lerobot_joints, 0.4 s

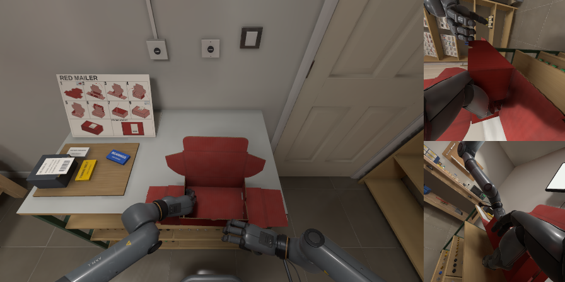R joints -27 51 -30 123 113 -30 -97, 269 -74 844, 20 55 -81, 29 76 59, 57, tips 17 10 123, 27 83 125, 6 83 124, -16 84 121. L joints -11 43 -46 114 21 -17 -60, 424 99 822, 72 -4 -69, 5 100 -1, 0, tips 16 -38 123, 24 -51 124, 6 -52 124, -13 -51 121. Torso joints 766. Base. Head 0 50. Camera 127 0 1517, 64 0 -76, 0 -100 0
{"right_j1.pos": -26.7, "right_j2.pos": 50.8, "right_j3.pos": -29.7, "right_j4.pos": 122.8, "right_j5.pos": 113.2, "right_j6.pos": -30.3, "right_j7.pos": -97.2, "right_grip.pos": 59, "right_thumb_x.pos": 16.7, "right_thumb_y.pos": 9.8, "right_thumb_z.pos": 123.3, "right_index_x.pos": 26.9, "right_index_y.pos": 83.4, "right_index_z.pos": 124.7, "right_middle_x.pos": 5.6, "right_middle_y.pos": 83.3, "right_middle_z.pos": 124.0, "right_ring_x.pos": -15.9, "right_ring_y.pos": 84.0, "right_ring_z.pos": 120.9, "left_j1.pos": -11.0, "left_j2.pos": 43.3, "left_j3.pos": -46.2, "left_j4.pos": 114.3, "left_j5.pos": 21.2, "left_j6.pos": -17.3, "left_j7.pos": -60.5, "left_grip.pos": 0, "left_thumb_x.pos": 16.5, "left_thumb_y.pos": -37.5, "left_thumb_z.pos": 123.3, "left_index_x.pos": 23.9, "left_index_y.pos": -51.2, "left_index_z.pos": 123.8, "left_middle_x.pos": 5.6, "left_middle_y.pos": -51.5, "left_middle_z.pos": 123.9, "left_ring_x.pos": -12.9, "left_ring_y.pos": -50.8, "left_ring_z.pos": 120.9, "t1.pos": 766.0, "forward.pos": 0.0, "left.pos": 0.0, "turn_left.pos": 0.0, "pan.pos": -0.1, "tilt.pos": 49.9}

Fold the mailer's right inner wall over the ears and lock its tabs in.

{"right_j1.pos": -34.3, "right_j2.pos": 46.3, "right_j3.pos": -15.3, "right_j4.pos": 108.7, "right_j5.pos": 129.7, "right_j6.pos": -52.1, "right_j7.pos": -116.7, "right_grip.pos": 64, "right_thumb_x.pos": 16.7, "right_thumb_y.pos": 7.8, "right_thumb_z.pos": 123.3, "right_index_x.pos": 26.9, "right_index_y.pos": 85.4, "right_index_z.pos": 124.7, "right_middle_x.pos": 5.6, "right_middle_y.pos": 85.2, "right_middle_z.pos": 124.0, "right_ring_x.pos": -15.9, "right_ring_y.pos": 86.0, "right_ring_z.pos": 120.9, "left_j1.pos": -11.1, "left_j2.pos": 42.8, "left_j3.pos": -46.4, "left_j4.pos": 113.2, "left_j5.pos": 20.7, "left_j6.pos": -16.9, "left_j7.pos": -61.0, "left_grip.pos": 0, "left_thumb_x.pos": 21.5, "left_thumb_y.pos": -63.5, "left_thumb_z.pos": 112.3, "left_index_x.pos": 22.9, "left_index_y.pos": -40.2, "left_index_z.pos": 118.8, "left_middle_x.pos": 5.6, "left_middle_y.pos": -46.3, "left_middle_z.pos": 121.1, "left_ring_x.pos": -13.0, "left_ring_y.pos": -47.5, "left_ring_z.pos": 119.3, "t1.pos": 766.1, "forward.pos": 0.0, "left.pos": 0.0, "turn_left.pos": 0.0, "pan.pos": -0.1, "tilt.pos": 49.8}
